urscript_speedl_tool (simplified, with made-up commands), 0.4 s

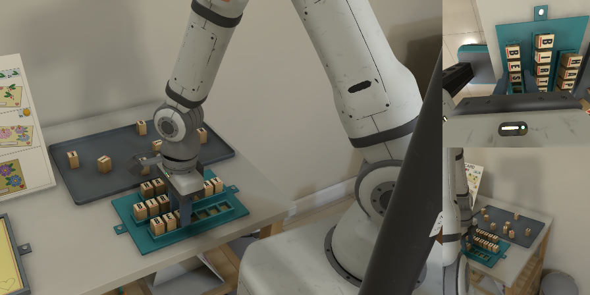R -54 627 675, 1 100 -1, -52 1 86, 34. Base. Camera 670, 3 57 82, 100 -5 0

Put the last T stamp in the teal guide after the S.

speedl(in_tool([-0.035, 0.090, -0.061, 0.00, 0.00, -0.25]), a=5)
rq_move(177)
set_base([0.000, 0.000, 0.000])
